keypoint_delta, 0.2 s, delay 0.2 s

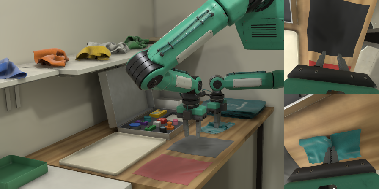R 337 572 1847, 0 100 -1, 63 0 78, 2. L 182 511 1542, 3 100 7, 85 1 -53, 40. Base. Camera 585, -1 21 98, 100 4 0

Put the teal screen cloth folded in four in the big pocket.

R500486501504500502499501495 L500500500 B500500500
